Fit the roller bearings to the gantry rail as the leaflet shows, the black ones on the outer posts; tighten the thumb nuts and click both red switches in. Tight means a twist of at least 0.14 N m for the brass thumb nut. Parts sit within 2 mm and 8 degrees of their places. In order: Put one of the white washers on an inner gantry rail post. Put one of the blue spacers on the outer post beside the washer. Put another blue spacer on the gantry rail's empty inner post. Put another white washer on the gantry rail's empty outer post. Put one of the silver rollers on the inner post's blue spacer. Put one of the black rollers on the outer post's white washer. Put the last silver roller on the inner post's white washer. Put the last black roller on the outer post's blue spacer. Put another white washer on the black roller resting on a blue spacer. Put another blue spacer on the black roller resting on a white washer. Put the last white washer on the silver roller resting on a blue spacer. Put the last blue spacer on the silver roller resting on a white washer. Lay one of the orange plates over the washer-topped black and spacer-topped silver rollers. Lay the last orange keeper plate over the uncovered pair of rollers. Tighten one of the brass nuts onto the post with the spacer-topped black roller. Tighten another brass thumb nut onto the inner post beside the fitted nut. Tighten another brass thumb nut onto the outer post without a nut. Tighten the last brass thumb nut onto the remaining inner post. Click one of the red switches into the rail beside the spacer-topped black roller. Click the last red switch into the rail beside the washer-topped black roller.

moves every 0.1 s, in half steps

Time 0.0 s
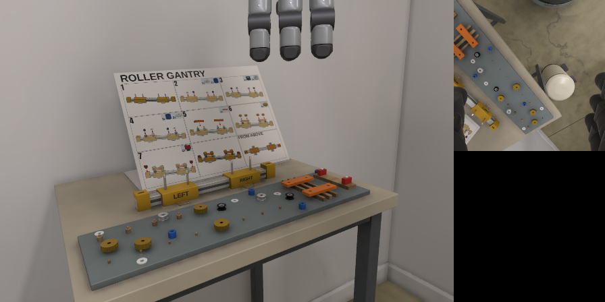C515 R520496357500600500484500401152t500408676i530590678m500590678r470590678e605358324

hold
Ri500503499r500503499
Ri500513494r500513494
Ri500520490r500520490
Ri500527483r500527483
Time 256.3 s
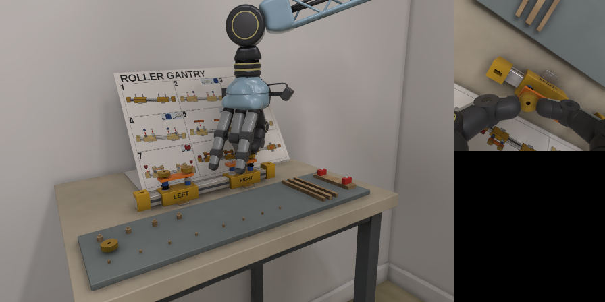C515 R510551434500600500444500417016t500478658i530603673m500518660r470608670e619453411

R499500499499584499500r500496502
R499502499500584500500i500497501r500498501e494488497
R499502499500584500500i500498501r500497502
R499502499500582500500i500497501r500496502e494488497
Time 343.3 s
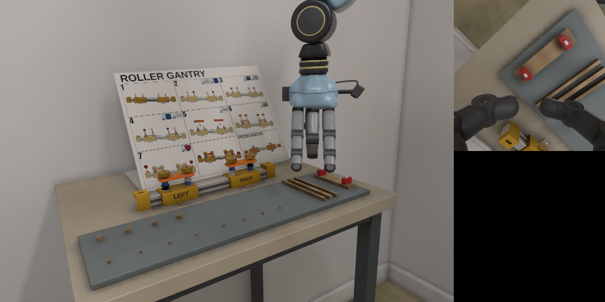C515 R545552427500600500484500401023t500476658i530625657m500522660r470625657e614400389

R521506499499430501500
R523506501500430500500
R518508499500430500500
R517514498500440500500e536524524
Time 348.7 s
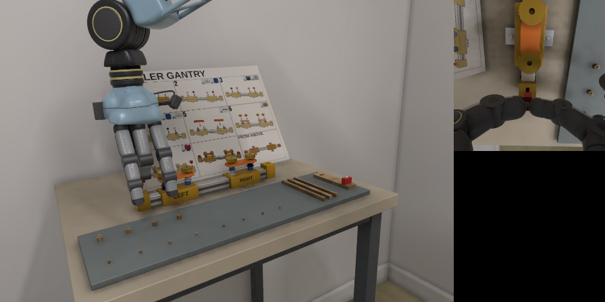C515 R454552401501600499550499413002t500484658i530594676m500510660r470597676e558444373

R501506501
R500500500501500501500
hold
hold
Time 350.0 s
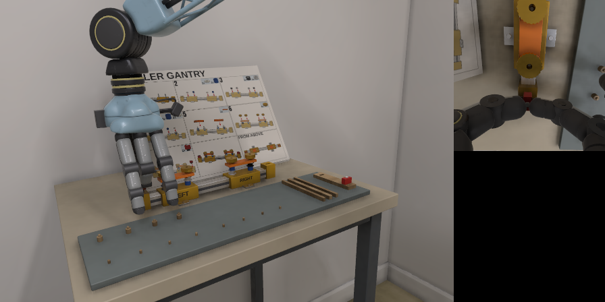C515 R454555401500600500550500413002t500484658i530594676m500510660r470597676e558445373

R501506499
hold
hold
R500500500
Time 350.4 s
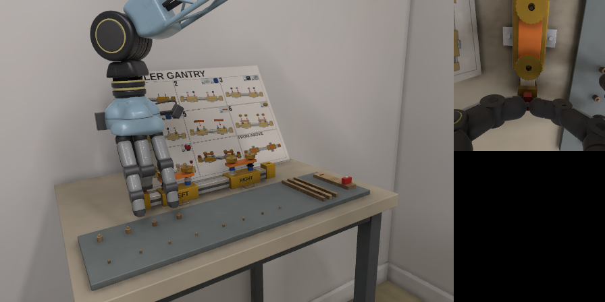C515 R454556401500600500550500413002t500484658i530594676m500510661r470597676e557446373

hold
Rt500506496i500502499m500489493
R500502500t500512493i500506498m500481487r500503498
R500508500t500517489i500504498m500473480r500502499
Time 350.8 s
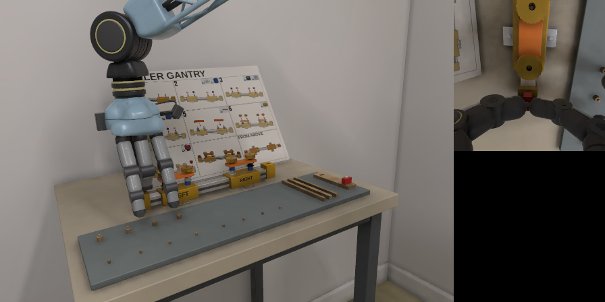C515 R454556401500600500550500413002t500484658i530599675m500510660r470598675e557446373

R500512500i500500499r500499500
R501516499t500518489i500497501m500472480r500497501
R501520499
R501522499i500498501r500498501
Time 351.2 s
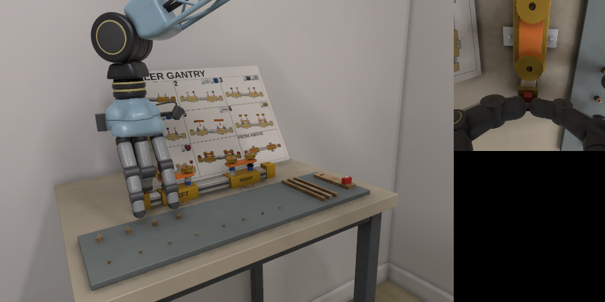C515 R454557401499600500550500413002t500484658i530596675m500510660r470596676e557446373

hold
hold
R500514497
R500506497
R501500499
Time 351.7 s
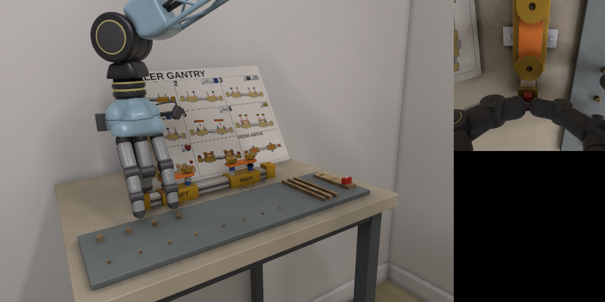C515 R454557401500600500550500413002t500484658i530595676m500510660r470595676e557446373

R500494500
R500494500
hold
Rt500518487m500472478
hold
Rt500514490m500478484
Rt500505497m500492495
Rt500499500m500500501
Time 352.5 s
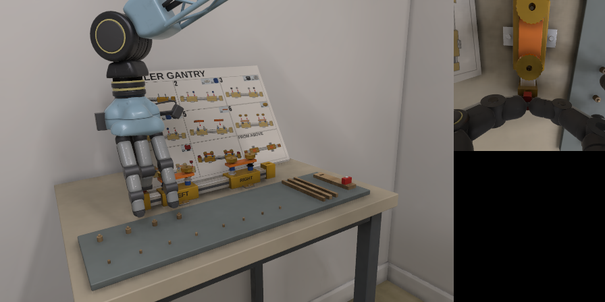C515 R454556401500600500550500413002t500484659i530595676m500509661r470595676e557446373

Rm500501500
Rt500499500
Rt500498500m500502499
Rt500496499i500513493m500505499r500513493
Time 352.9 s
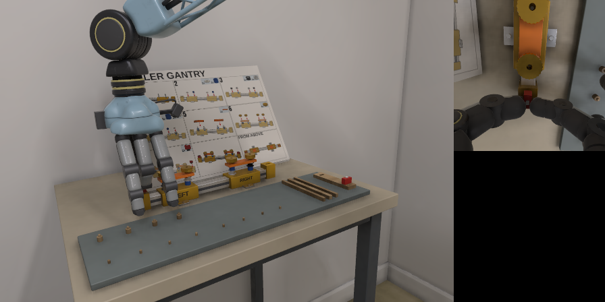C515 R454556401500600500550500413005t500483659i530596675m500511661r470595676e557446373

Rt500494499i500520489m500508499r500517491
Rt500496499i500517490r500519488
Rt500499500i500514491r500516489
Ri500511491r500512490
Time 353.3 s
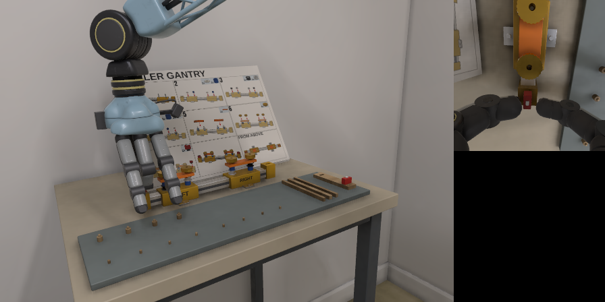C515 R454556401500600500550500413016t500479658i530619662m500518660r470619662e557446373

Ri500508493r500508494
R501496499r500503497
R508474500i500505496r500503497
R521452502i500505496r500505496
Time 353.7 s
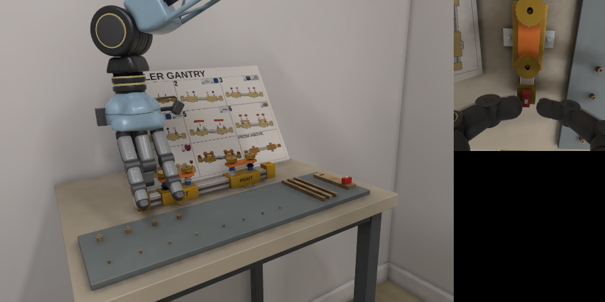C515 R455553401500600500550500413015t500480658i530620661m500518660r470621661e558444373

R554456507
R587476511i500503497r500504496e572430542
R607494515r500501499
R611500513
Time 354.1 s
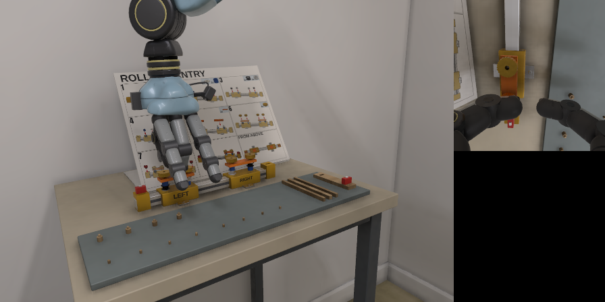C515 R473548403499600501550501413015t500480658i530624658m500518660r470625657e571429380

R610504512
R609506510
R609506513
R609504513
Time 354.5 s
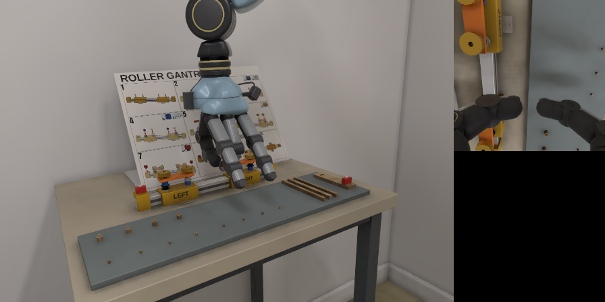C515 R496550406499600501550501413015t500480658i530624657m500518660r470625657e587417385

R610504512e576460522
R610504512
R609506513
R607504512
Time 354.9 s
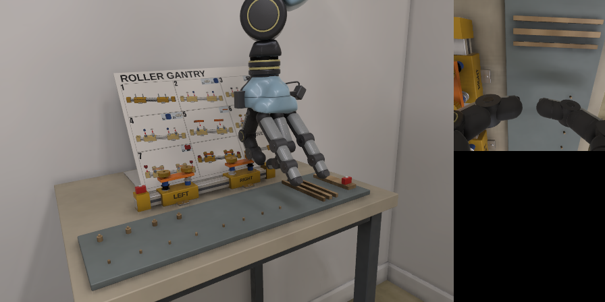C515 R519551408500600501550501413015t500480658i530624657m500518660r470625657e602408389

R610506512
R609504513
R609504513497500500500
R607506512
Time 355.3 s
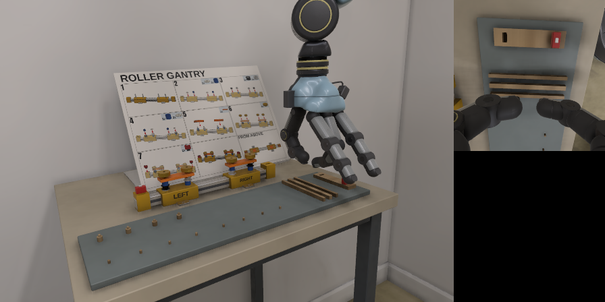C515 R542552411499600500550500413015t500480658i530624657m500518660r470625657e616400390

R602508512e568480505
R590510509e556486505
R562516508e535496505
R534522504e511506506
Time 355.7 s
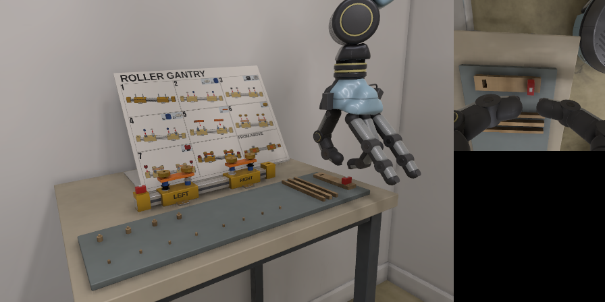C515 R559555412499600500550500413015t500480658i530624657m500518660r470625657e628397390

R511518500e500508506
Re497504503
hold
hold
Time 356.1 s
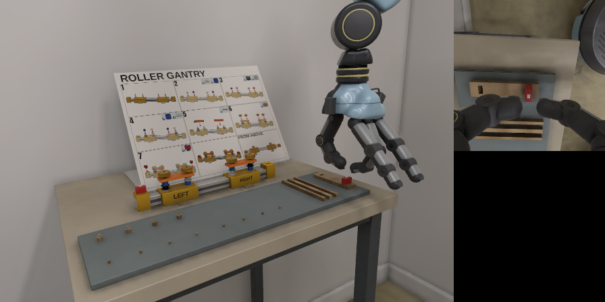C515 R559557412500600500550500413015t500480658i530624657m500518660r470625657e628398391

R501512499500498500500
R503522497500496500500
R501526499
R500520500
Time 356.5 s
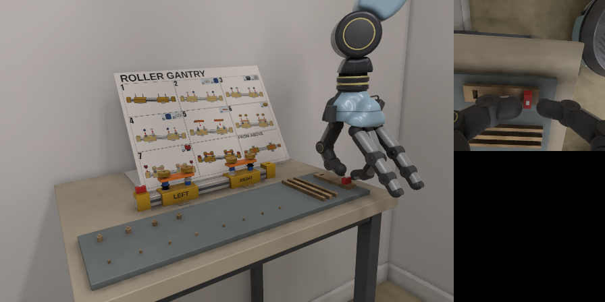C515 R560561412500600499551500414015t500480658i530624657m500518660r470625657e627400392

R500510500
hold
hold
Rt500502500m500498500
Rt500505500m500495500
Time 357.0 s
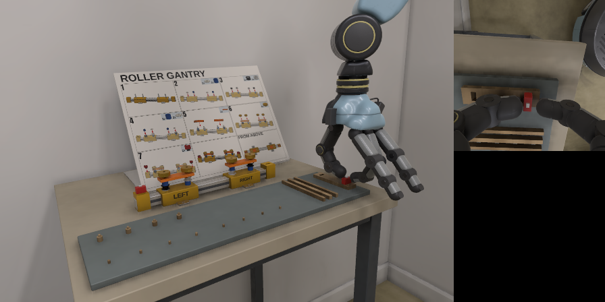C515 R560562412500600499551500414014t500481658i530624657m500517660r470625657e626401393

Rm500495500
Rt500504500m500495500
Rt500504500m500495500
Rt500504500m500495500
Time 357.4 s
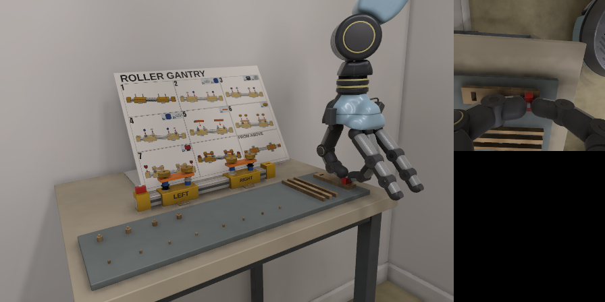C515 R560561412500600500551500414003t500485658i530624657m500512661r470625657e626401393

Rt500499499m500499499
Rt500501498i500499501m500496497r500498501
R500498500t500502497i500494505m500495496r500495505
R496476501i500493506m500496498r500493506
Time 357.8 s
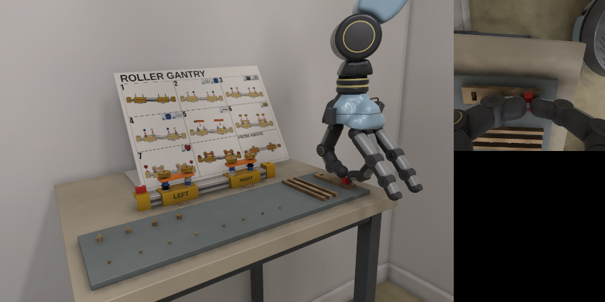C515 R560561412500600499551500414003t500485658i530621660m500511660r470622660e626401393

R487454509t500504498i500492506m500495498r500492506
R459452530i500492506m500494497r500492506
R430468552i500492506r500492506
R412482564t500505498i500492505m500493497r500492505
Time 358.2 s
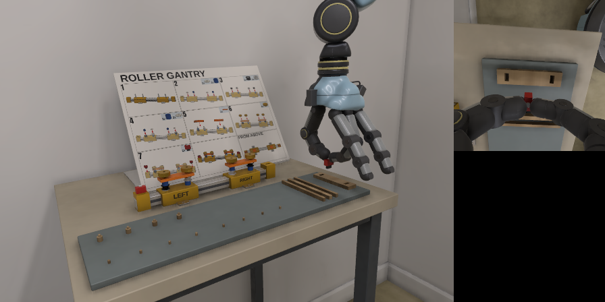C515 R549552420500600499551499414003t500485658i530612667m500511660r470612667e626401392

R410488565501502499500i500492505r500492505
R410490565i500492505r500492505e454554521
R410490565501502501500t500505497i500492505m500492496r500492505
R416494562i500492504r500492504
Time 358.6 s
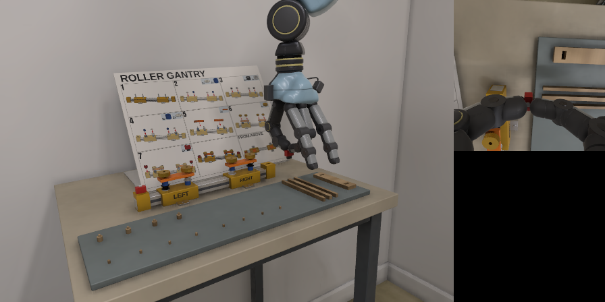C515 R531550434500600499550499413002t500485658i530602673m500511660r470601674e617412397

R425496554501502501500
R448510535i500496502r500497501
R475520518i500497501r500497501
R496518504
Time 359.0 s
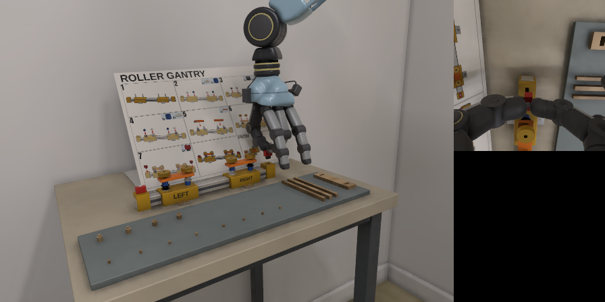C515 R522552441500600499550499413002t500485658i530596676m500511660r470596676e609422399

hold
hold
hold
R499504501
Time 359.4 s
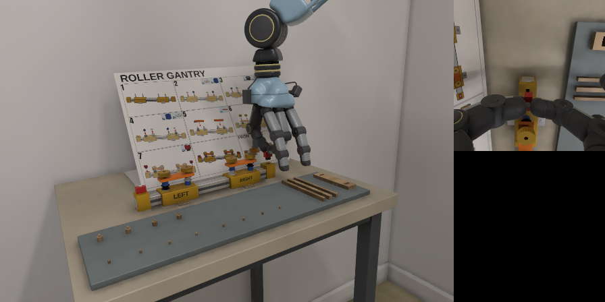C515 R522553441500600500549500413002t500485658i530595676m500511660r470595676e609422399

R497508500
R499512499
R500510500
R500510500
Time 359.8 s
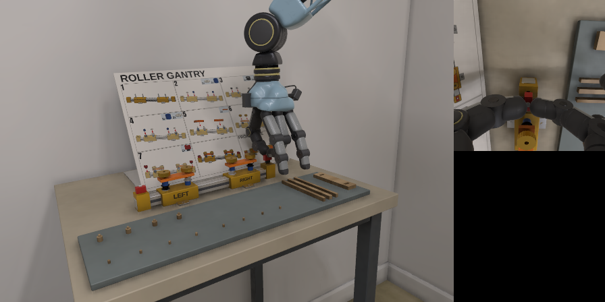C515 R521555441500600500549500413002t500485658i530595676m500511660r470595676e608423399

R500510500
R500508500
R500506500
hold
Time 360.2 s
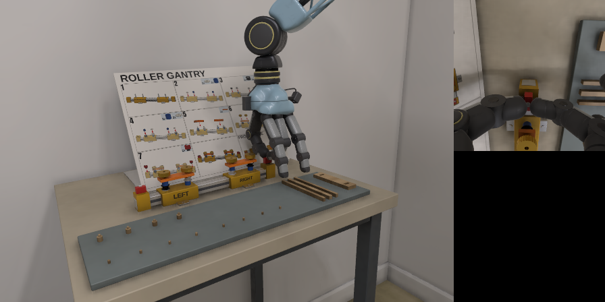C515 R521556441500600500549500413002t500485658i530595676m500511660r470595676e607424400

hold
hold
R500504500t500507496i500502499m500490494r500502499
R500508500t500512492i500505498m500482488r500505498
R500512500t500516489i500504498m500475483r500504498
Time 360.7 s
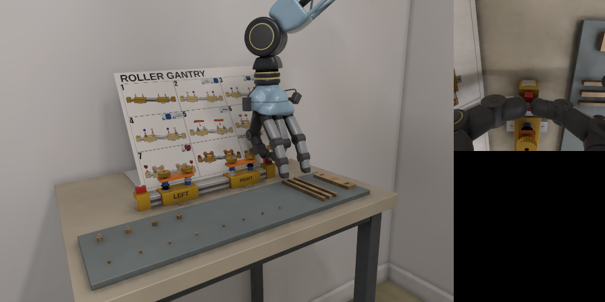C515 R521557441500600500549500413002t500485658i530598675m500511660r470598675e607424400

R501516499i500501500m500474482r500501500
R501520499t500517489i500498501m500473482r500498501
R501522499
Ri500497501m500472481r500497501
hold
R499514499
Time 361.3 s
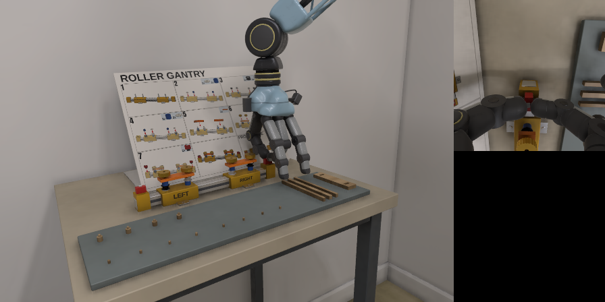C515 R521557441499600500549500413003t500485657i530595676m500511660r470595676e607424400

R499506499
R499500499
R500494500
R500494500
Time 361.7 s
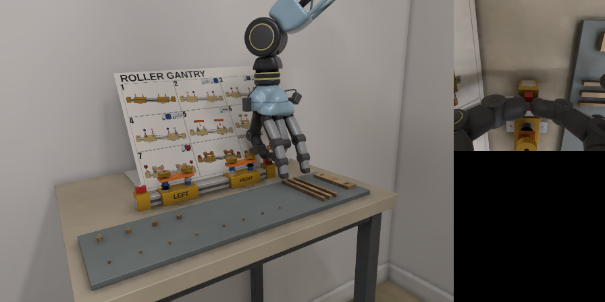C515 R521557441500600500549500413002t500485658i530595676m500511660r470595676e607424400

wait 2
Rt500509494m500485491
Rt500500499m500499500
Rt500499500m500501500
hold
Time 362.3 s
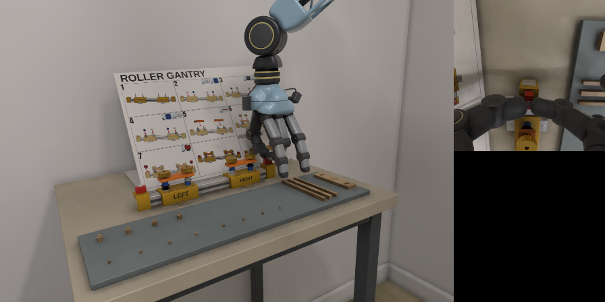C515 R521556441500600500549500413003t500485658i530595676m500511661r470595676e607424400

Rt500498500m500501499
Rt500498500m500502500
Rt500495500i500514493m500505500r500514493
Rt500493500i500517491m500508500r500520489
Rt500491500i500516490m500510499r500519488
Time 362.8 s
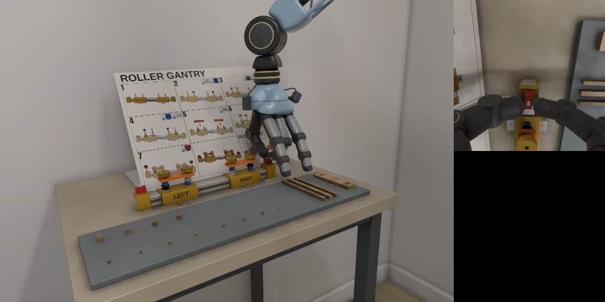C515 R521556441500600500549500413012t500481658i530606670m500516661r470607670e607424400

Rt500490499i500516489m500511499r500515489
Rt500488501i500512491m500511500r500510492
Rt500488500i500509493m500511500r500507494
Rm500509500
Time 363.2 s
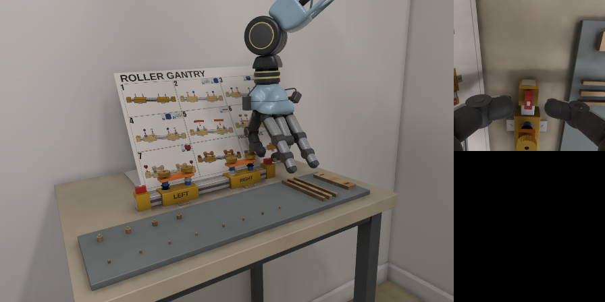C515 R521556441500600500549500413038t500468658i530621660m500529660r470622659e607424400

Ri500504496m500505500r500502498
R500486500500498500500i500502498
R499460499i500502498
R499432499
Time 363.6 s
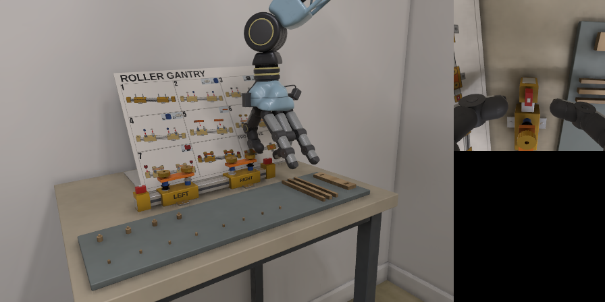C515 R521554441500600500550500414047t500463658i530622659m500534660r470624657e608422399

R497412497e517454484
R496400496e519450482
R493396493e516450479
R490400490
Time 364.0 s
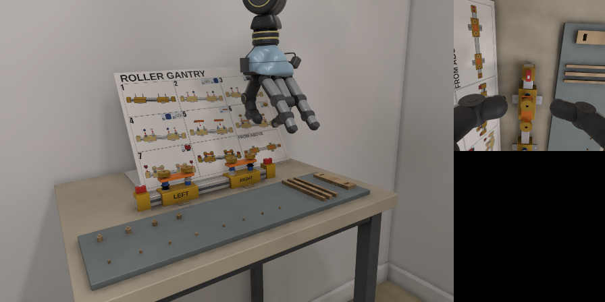C515 R521536440500600500550500414048t500463658i530623659m500534660r470624657e612411395

R492406488
R492418491
R493438493
R496464496
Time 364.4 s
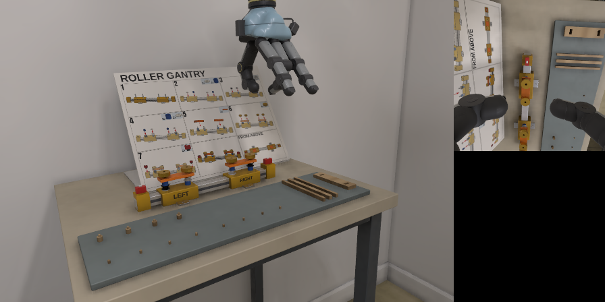C515 R519516438500600500550500414048t500463658i530623659m500534660r470624657e613402390

hold
R499498499
hold
hold
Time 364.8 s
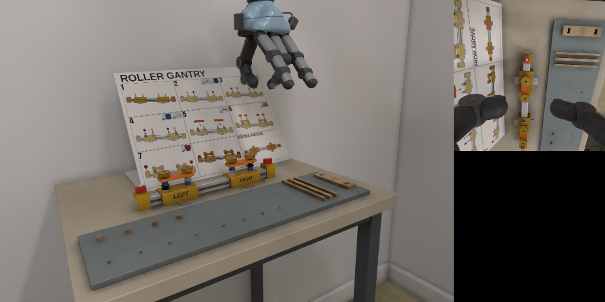C515 R519514437500600500550500414048t500463658i530623659m500534660r470624657e613402390

hold
hold
hold
hold
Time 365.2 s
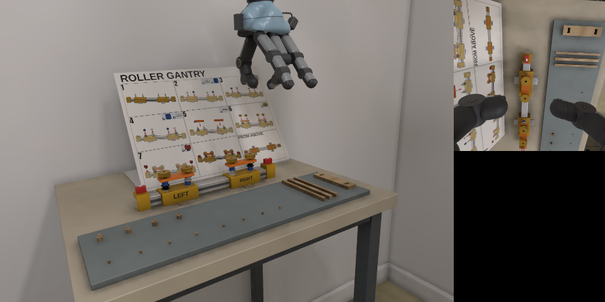C515 R519514437500600500550500414048t500463658i530623659m500534660r470624657e613402390

hold
hold
hold
hold
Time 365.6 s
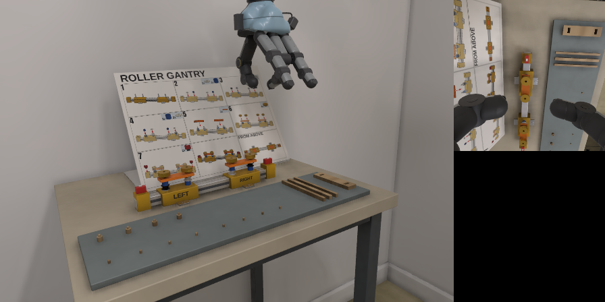C515 R519514437500600500550500414048t500463658i530623659m500534660r470624657e613402390

done
